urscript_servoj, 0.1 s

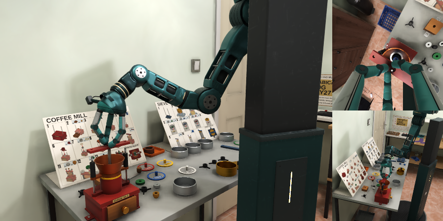R joints -86 22 97 25 -67 156, 52 526 239, -13 26 -96, 36 -89 -29, 15, tips 0 -6 147, 17 10 153, -18 10 153. Torso joints 795. Base. Camera -766 576 481, 94 -29 -18, -30 -95 -2
servoj([-1.5024, 0.3760, 1.6972, 0.4294, -1.1736, 2.7156])
rq_move(230)
set_thumb([0.000, -0.006, 0.147])
set_index([0.017, 0.010, 0.153])
set_middle([-0.018, 0.010, 0.153])
set_torso([0.795])
set_base([0.000, 0.000, 0.0000])

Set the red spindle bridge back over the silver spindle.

servoj([-1.5022, 0.3637, 1.6698, 0.4367, -1.1378, 2.6962])
rq_move(255)
set_thumb([0.000, -0.007, 0.147])
set_index([-0.001, 0.000, 0.143])
set_middle([0.000, 0.000, 0.143])
set_base([0.000, 0.000, -0.0003])
